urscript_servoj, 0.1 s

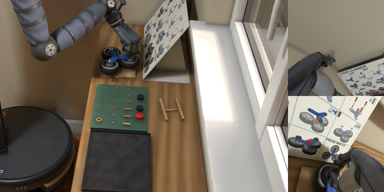R joints 11 13 -32 103 -19 -93 69, 490 -170 836, 0 0 -100, 77 -64 0, 19, tips 14 30 124, 23 64 125, 6 62 125, -10 42 56, -22 41 51. L joints 87 -7 -36 71 26 -115 41, 610 -23 1313, 0 0 -100, -100 0 0, 96, tips 15 12 123, 21 -106 124, 4 -106 125, -13 -107 122, -28 -104 102. Torso joints 781. Camera 111 -1605 1815, 24 74 -63, 97 -24 8
servoj([0.1893, 0.2183, -0.5610, 1.8063, -0.3249, -1.6304, 1.1973]) # right
rq_move(206) # right
set_thumb([0.014, 0.030, 0.124]) # right
set_index([0.023, 0.064, 0.125]) # right
set_middle([0.006, 0.062, 0.125]) # right
set_ring([-0.010, 0.042, 0.056]) # right
set_little([-0.022, 0.041, 0.051]) # right
servoj([1.5220, -0.1159, -0.6358, 1.2444, 0.4532, -2.0093, 0.7177]) # left
rq_move(0) # left
set_thumb([0.015, 0.012, 0.123]) # left
set_index([0.021, -0.106, 0.124]) # left
set_middle([0.004, -0.106, 0.125]) # left
set_ring([-0.013, -0.107, 0.122]) # left
set_little([-0.028, -0.104, 0.102]) # left
set_torso([0.781])

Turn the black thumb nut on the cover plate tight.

servoj([0.1914, 0.2169, -0.5616, 1.8063, -0.3263, -1.6335, 1.1949]) # right
rq_move(201) # right
set_thumb([0.014, 0.028, 0.124]) # right
set_index([0.023, 0.065, 0.125]) # right
set_middle([0.006, 0.064, 0.125]) # right
set_little([-0.021, 0.041, 0.052]) # right
servoj([1.5216, -0.1154, -0.6356, 1.2454, 0.4533, -2.0097, 0.7179]) # left
